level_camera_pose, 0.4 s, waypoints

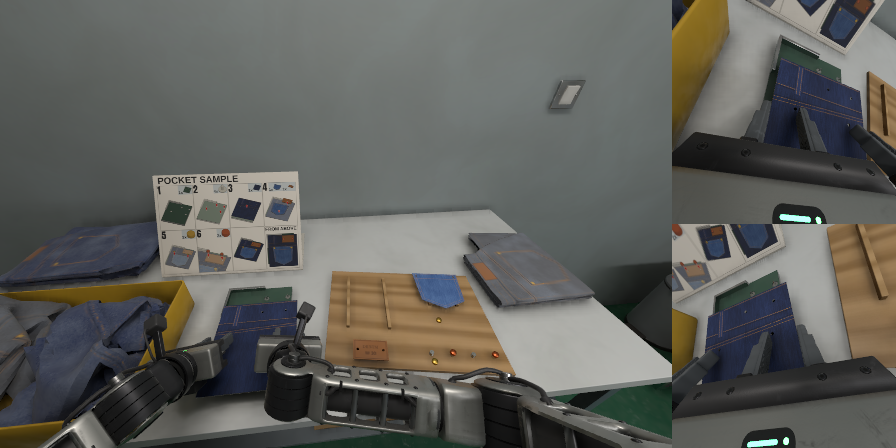R -103 505 312, -20 63 75, 98 20 9, 36. L -251 505 297, 5 63 78, 98 -20 10, 37. Base. Camera 1361, 0 57 82, 100 0 0
R474626328480563575598520509036 L437626324505563578598480510037 B500500500

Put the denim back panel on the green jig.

R473626331479563575597521510036 L437626327506563577597479510036
